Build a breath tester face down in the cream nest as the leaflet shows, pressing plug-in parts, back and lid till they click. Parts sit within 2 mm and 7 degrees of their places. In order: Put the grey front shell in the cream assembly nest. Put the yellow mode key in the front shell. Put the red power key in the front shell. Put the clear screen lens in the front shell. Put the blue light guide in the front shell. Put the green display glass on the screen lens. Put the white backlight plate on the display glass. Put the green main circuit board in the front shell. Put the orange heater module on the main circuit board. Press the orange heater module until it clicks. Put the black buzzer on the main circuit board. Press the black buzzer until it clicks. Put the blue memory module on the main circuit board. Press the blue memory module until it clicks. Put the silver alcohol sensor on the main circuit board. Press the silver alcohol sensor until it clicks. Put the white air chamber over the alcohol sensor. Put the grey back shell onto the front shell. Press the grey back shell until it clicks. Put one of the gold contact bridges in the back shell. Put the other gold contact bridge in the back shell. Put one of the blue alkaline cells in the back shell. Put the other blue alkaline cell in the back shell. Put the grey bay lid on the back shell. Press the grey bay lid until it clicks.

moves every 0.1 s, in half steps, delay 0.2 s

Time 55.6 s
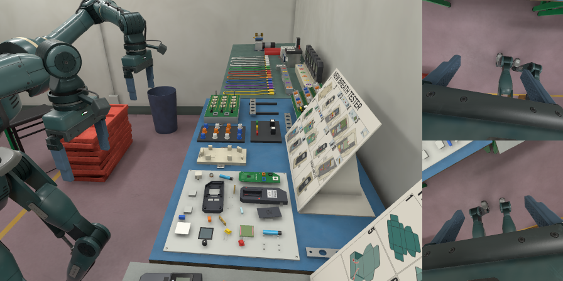C529 R430590387500600500471500404110e372545339 L438592493499600500470500405110e391531553

hold
B503501503
B512505510
B523510520
B534516529
B543520537
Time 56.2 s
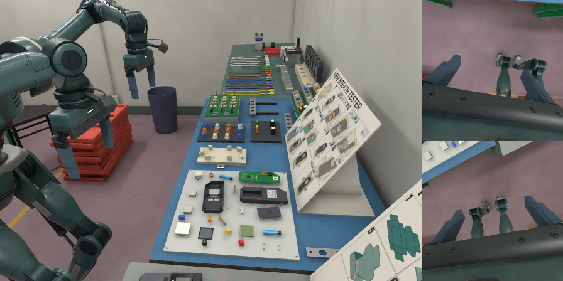C529 R434590389500600500473500404110e376545339 L440592496500600500472500404110e392531554

B550523543
B555525547
B557527549
B556527549
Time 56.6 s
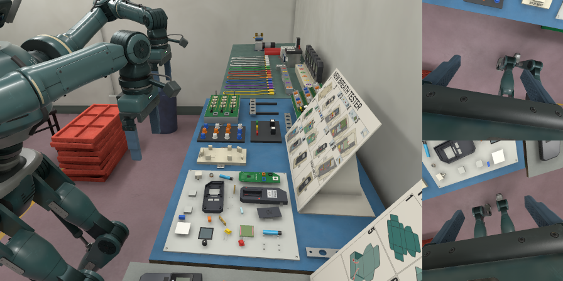C529 R462590407500600500484500401110e407545349 L455592513499600500484500401110e399531564

B553526547
B549523543
B542519536
B533515528
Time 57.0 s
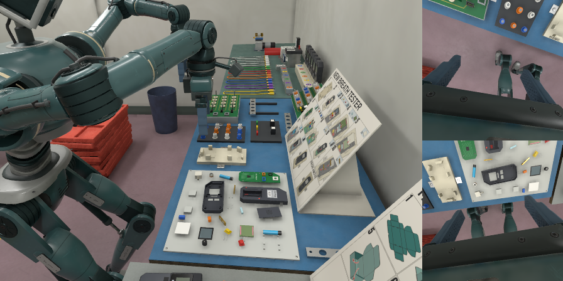C529 R493590433500600500499500400110e447545368 L471592537499600500499500400110e408531579

B522510520
B511505510
hold
hold
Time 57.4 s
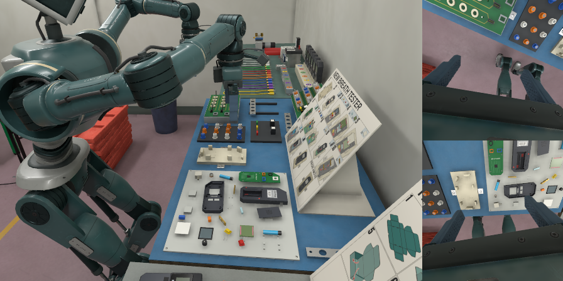C529 R508590449499600500507500400110e471545382 L477593551499600499507499400110e412531589

hold
hold
hold
R500504500 L500504500
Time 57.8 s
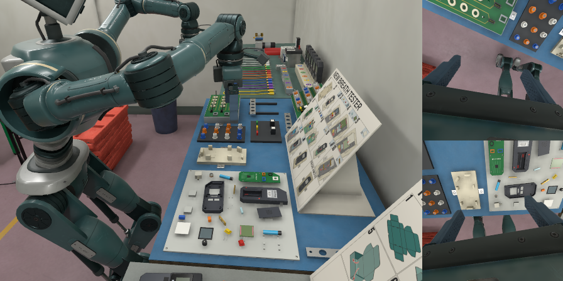C529 R508590448500600500507500400110e471545382 L477592550499600500507500400110e412531589

R500518500e500518500 L500518500e500518500
R500536500e500536500 L500534500e500536500
R500546500e500544500 L500546500e500544500
R500550500e501546499 L500552500e501544501
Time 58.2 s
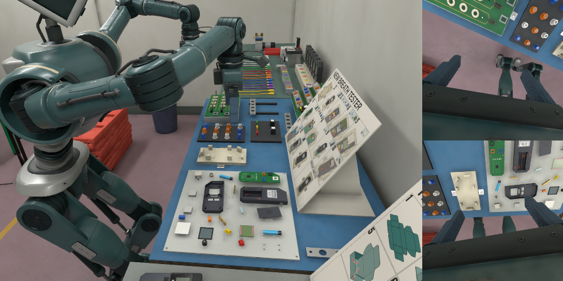C529 R508593448500600500507500400110e472547382 L477595551499600500507500400110e412532589

R500546500e501542499 L500546500e501542501
R500538500e500538500 L500538500e500538500
R500534500e500536500 L500536500e499538499
R500534500e500538500 L500536500e499538499
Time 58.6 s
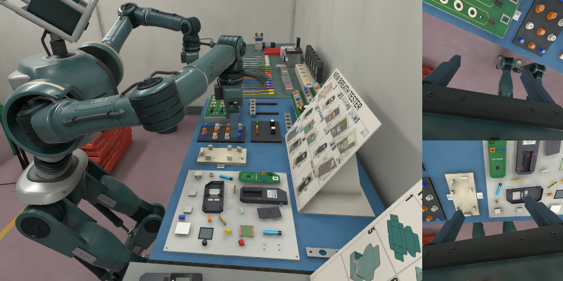C529 R508604448500600500507500400110e472557382 L477606551499600500507500400110e412542589

R500528500e499534501 L500526500e499536499
hold
L500500500
L500500500
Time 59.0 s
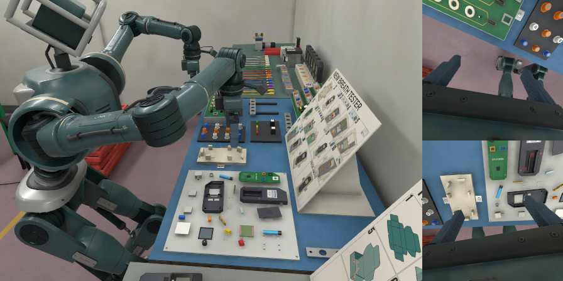C529 R508610448500600500507500400110e472565382 L477612551499600500507500400110e412550589

hold
hold
R497498494500532500460
R494494489500566500500 L500500503
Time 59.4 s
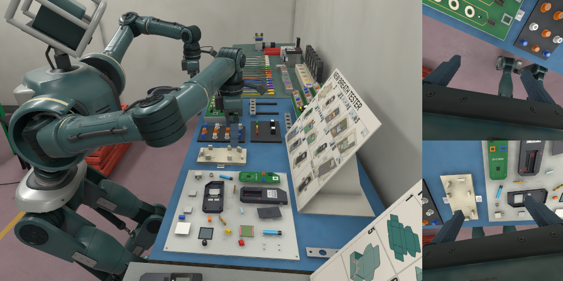C529 R508610448500600500507500400110e471565383 L477612551499600500507500400110e412550589

R492494486500582500500 L499500504
R489498486500586500500 L500500506
R490498484500586500500 L500500508
R492498483500586500500e487486482 L500500508
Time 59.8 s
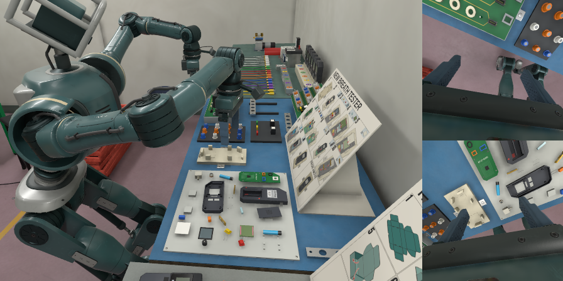C529 R506609446500600500459500409087e470564380 L477612551499600500507500400110e412551589

R489500483500588500500e486486480 L500500508
R487500482500588500500e486488480 L500502508
R489500480500588500500e486490480 L500502508
R489500480500588500500e486490480 L500500508
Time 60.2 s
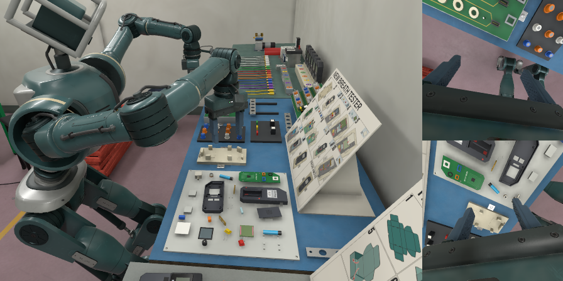C529 R504609442500600500411500454070e468561377 L477612553499600500507500400110e411552590

R489502483500586500500e486490480 L500500508
R487504482500586500500e486490480 L499500507
R489504480501588501500e484492479 L499500504
R489504480501588501500e484490482 L500500503
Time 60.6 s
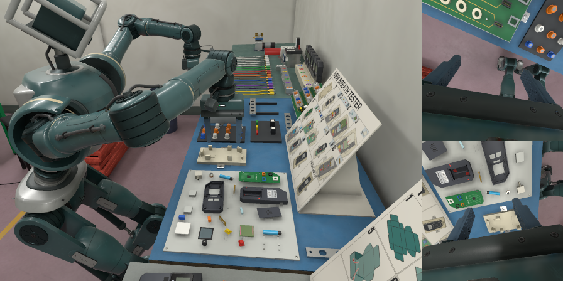C529 R501609438500600500402500518070e465559372 L477612555499600500507500400110e410553590

R489504480500588500500
R487506482500586500500
R489508480500586500500
R489508480500588500500
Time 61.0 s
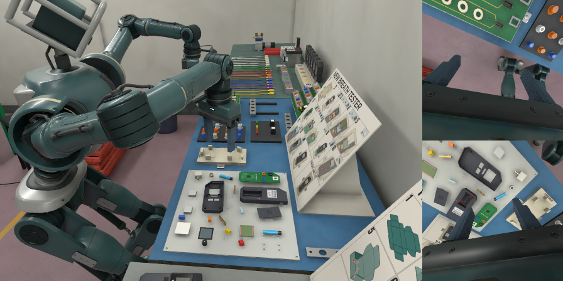C529 R499610433500600500434500576070e461557368 L477612556499600500507500400110e410553591

R487510482500588500500
R487510482500588500500e483488486
R489514480500588500500e483488486
R490516482500586500500e486494486
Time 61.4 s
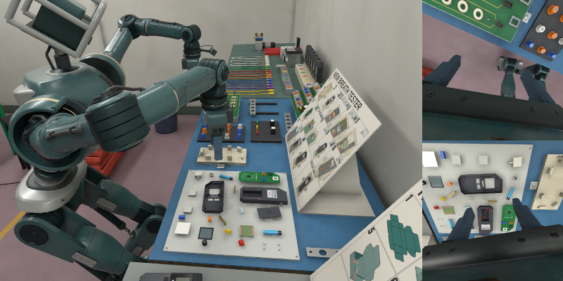C529 R496612429500600500495500600070e458556364 L477612556499600500507500400110e410553591

R490518482501586501500e486498486
R489520483501588501500e486498486
R489526483500588500500e487498487
R490532482500586500500
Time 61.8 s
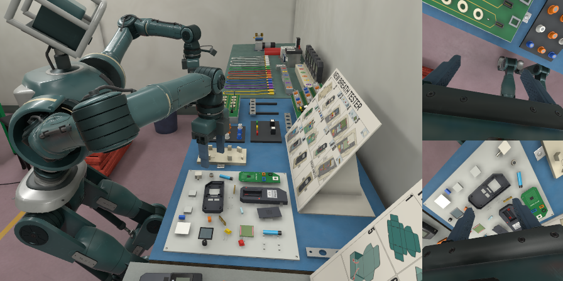C529 R494616425500600500558500581070e455555361 L477612556499600500507500400110e410553591

R492538483500588500500
R490546484499586501500
R492556489501572501500
R494560492501556501500
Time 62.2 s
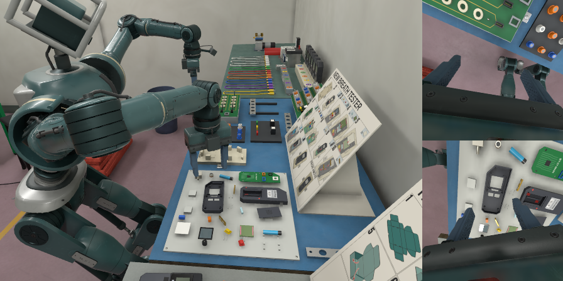C529 R492623421501600500596499528070e452555358 L477612556499600500507500400110e410553591

R499550496500532500500e508510503
R500534500e508506506
R500516500e503502503
hold
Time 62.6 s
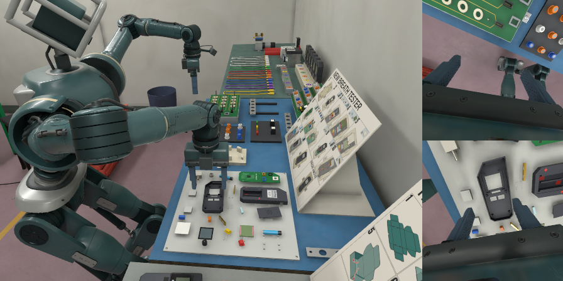C529 R491635420500600500600500493070e453558357 L477612556499600500507500400110e410553591

R500500500
hold
R501502501
R510518499
R518532499499498501500
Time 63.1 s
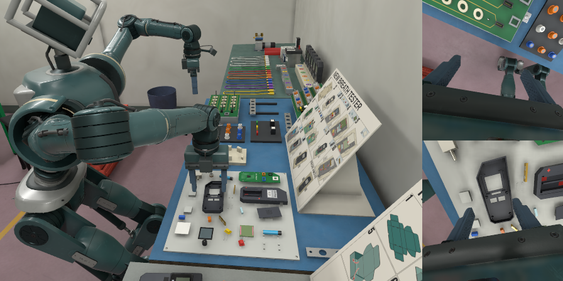C529 R491636419500600500600500494070e454558357 L477612556499600500507500400110e410553591

R513530499
R504518499
R501510499
R500508500
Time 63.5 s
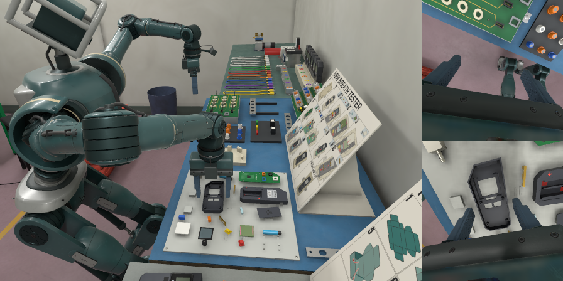C529 R493642419499600499600501495070e456561359 L477612556499600500507500400110e410553591

R500508500
hold
R500502500
hold
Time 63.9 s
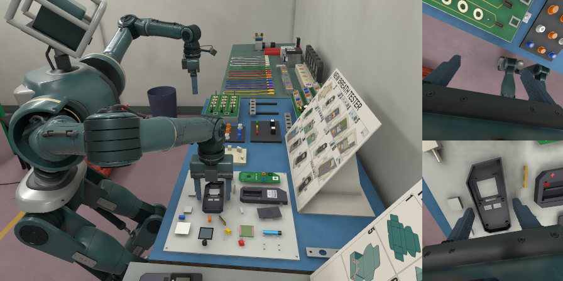C529 R493644419500600499600500495070e457561359 L477612556499600500507500400110e410553591

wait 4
R497500500
hold
hold
hold
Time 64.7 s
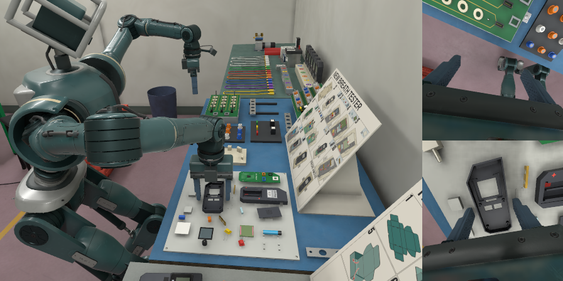C529 R493644419500600499600500495070e457562359 L477612556499600500507500400110e410553591

R501500499500500500483
hold
R500500500
hold
hold
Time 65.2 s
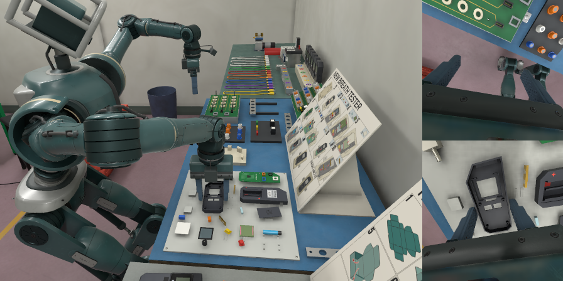C529 R493644419500600499600500495056e456562359 L477612556499600500507500400110e410553591

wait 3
R499482501500498500500
R500466506500490500500
R501466513500462500500
R504472521500432500500
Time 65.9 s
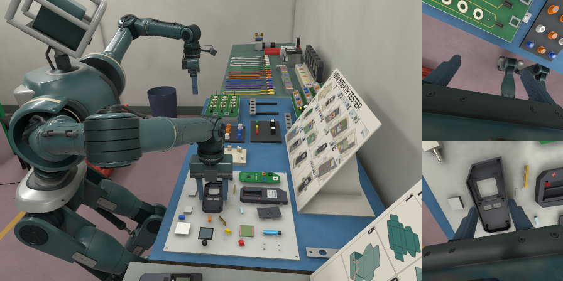C529 R493642419500600499600500495056e456561359 L477612556499600500507500400110e410553591

R503480528500418500500
R503486531500418500500e514494520
R504490533500418500500
R506490534500416500500
